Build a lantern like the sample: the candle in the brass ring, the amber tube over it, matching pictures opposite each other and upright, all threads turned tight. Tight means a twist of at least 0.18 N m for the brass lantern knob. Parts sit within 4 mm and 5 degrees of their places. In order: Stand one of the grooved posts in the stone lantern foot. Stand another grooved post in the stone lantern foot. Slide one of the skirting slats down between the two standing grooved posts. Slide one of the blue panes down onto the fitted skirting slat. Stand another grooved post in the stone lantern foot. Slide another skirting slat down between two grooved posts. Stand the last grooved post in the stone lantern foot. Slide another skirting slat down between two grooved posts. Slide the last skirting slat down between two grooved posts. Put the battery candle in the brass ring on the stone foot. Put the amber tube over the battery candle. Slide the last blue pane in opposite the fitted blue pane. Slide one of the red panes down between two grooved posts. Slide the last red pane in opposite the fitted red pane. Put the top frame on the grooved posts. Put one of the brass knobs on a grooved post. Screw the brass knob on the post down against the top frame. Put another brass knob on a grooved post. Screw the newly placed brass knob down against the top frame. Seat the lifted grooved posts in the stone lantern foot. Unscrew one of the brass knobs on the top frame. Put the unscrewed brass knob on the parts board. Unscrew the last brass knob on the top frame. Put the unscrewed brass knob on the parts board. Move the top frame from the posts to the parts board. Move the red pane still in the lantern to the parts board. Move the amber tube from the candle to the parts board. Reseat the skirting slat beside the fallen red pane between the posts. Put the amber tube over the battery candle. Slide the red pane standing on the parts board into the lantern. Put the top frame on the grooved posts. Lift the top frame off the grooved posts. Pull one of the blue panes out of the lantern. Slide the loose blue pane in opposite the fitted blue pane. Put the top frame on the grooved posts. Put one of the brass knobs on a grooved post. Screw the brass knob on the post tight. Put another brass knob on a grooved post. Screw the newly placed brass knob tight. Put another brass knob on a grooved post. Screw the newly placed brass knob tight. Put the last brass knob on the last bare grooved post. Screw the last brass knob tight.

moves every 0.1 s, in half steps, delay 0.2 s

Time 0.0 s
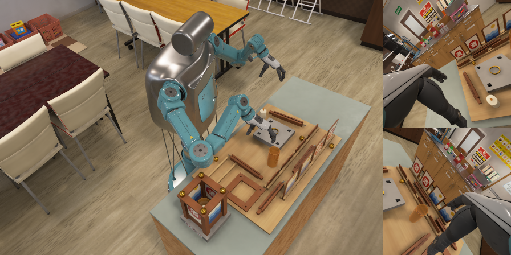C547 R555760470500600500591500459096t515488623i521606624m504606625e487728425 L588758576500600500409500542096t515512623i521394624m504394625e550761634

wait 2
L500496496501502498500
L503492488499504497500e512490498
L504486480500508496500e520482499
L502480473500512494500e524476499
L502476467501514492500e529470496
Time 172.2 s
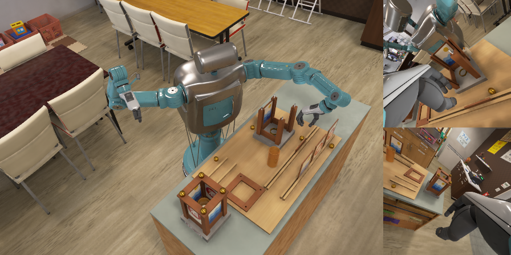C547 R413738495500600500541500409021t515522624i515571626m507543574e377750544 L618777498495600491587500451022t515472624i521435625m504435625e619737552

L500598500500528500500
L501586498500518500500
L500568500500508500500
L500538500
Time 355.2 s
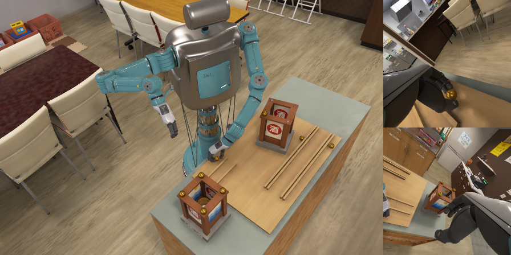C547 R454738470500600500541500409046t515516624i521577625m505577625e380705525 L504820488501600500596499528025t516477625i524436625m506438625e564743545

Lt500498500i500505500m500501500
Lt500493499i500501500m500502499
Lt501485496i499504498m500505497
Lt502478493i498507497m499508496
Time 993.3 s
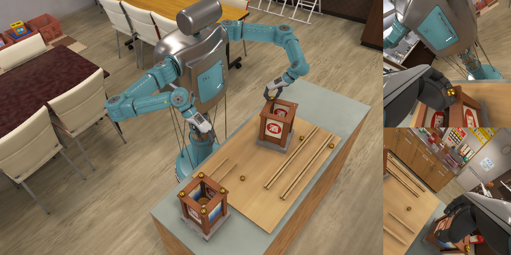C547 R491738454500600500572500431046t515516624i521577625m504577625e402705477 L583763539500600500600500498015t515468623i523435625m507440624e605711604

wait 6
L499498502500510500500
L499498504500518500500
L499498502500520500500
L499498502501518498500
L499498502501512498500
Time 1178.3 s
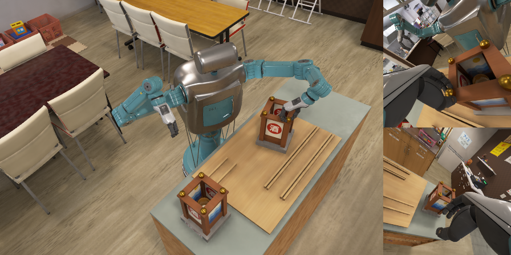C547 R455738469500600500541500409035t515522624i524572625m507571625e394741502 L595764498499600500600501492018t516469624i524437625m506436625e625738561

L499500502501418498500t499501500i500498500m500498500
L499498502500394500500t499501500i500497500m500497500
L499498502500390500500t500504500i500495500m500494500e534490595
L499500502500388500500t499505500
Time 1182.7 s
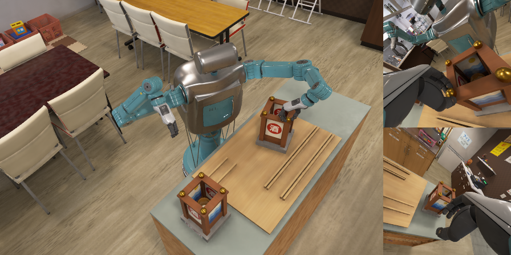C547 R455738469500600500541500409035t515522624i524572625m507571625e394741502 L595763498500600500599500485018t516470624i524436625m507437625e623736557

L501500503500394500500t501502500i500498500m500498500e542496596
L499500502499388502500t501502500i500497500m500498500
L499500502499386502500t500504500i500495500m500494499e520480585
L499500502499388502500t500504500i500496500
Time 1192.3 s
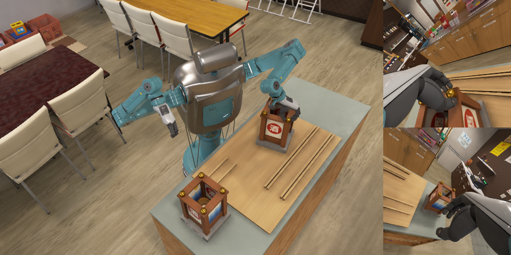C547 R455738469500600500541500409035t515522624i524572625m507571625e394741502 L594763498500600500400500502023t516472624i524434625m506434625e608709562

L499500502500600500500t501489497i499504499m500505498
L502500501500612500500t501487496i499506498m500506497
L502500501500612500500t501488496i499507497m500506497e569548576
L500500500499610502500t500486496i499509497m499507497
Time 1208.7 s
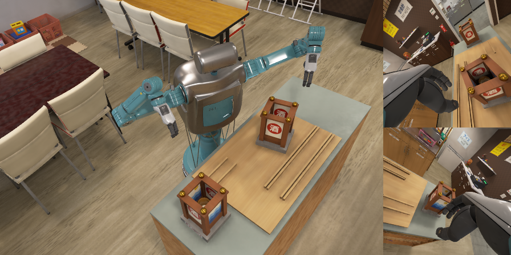C547 R455738469500600500541500409035t515522624i524572625m507571625e394741502 L619733531500600500522500598036t515479625i524428625m507428626e634734605

hold
hold
hold
hold
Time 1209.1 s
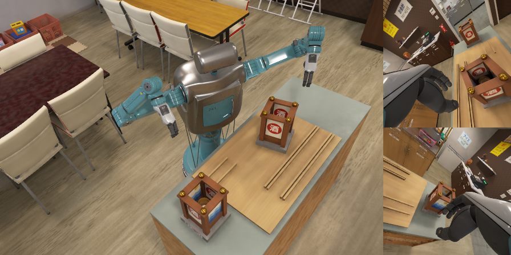C547 R455738469500600500541500409035t515522624i524572625m507571625e394741502 L619733531500600500522500598036t515479625i524428625m507428626e634734605

hold
hold
hold
hold
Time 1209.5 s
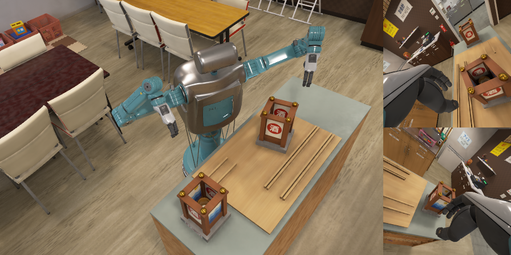C547 R455738469500600500541500409035t515522624i524572625m507571625e394741502 L619733531500600500522500598036t515479625i524428625m507428626e634734605

done
